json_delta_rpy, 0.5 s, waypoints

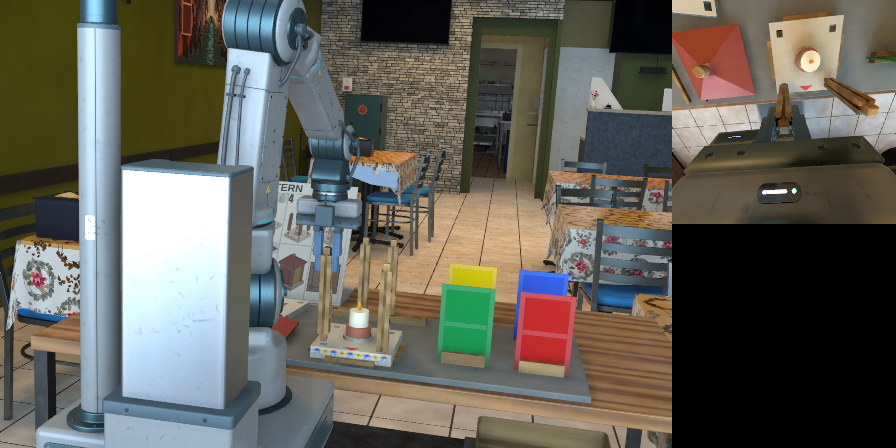R 349 -70 186, 1 0 -100, -2 -100 0, 20. Base. Camera -994 -339 504, 97 18 -17, 20 -98 5

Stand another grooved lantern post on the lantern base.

{"arm": {"position": {"x": 2.5, "y": -0.8, "z": -7.2}, "rotation": {"roll": 0.3, "pitch": 0.4, "yaw": 0.0}, "grip": 0.11}}
